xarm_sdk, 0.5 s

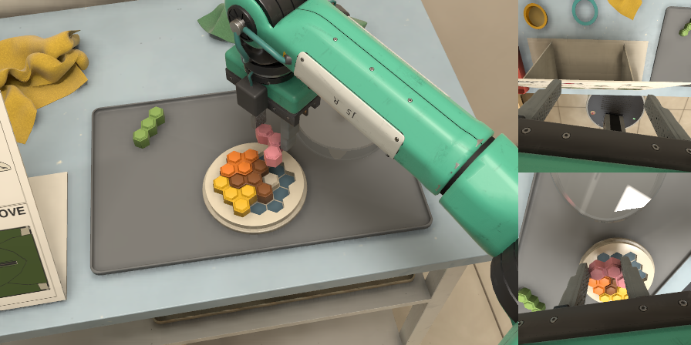R 685 -214 75, 0 0 -100, -70 -72 0, 42. L 619 219 333, 0 0 -100, 0 -100 0, 110. Camera 202 -207 701, 55 2 -83, -1 -100 -3
right.set_servo_cartesian([684.7, -213.9, 75.0, 179.8, -0.2, -44.3])
right.set_gripper_position(324)
left.set_servo_cartesian([618.6, 218.7, 332.7, -180.0, 0.1, 0.0])
left.set_gripper_position(850)

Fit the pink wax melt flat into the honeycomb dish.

right.set_servo_cartesian([634.2, -221.2, 73.1, 179.4, -0.1, -91.3])
right.set_gripper_position(261)
left.set_servo_cartesian([618.6, 218.8, 332.7, -179.9, 0.1, 0.0])
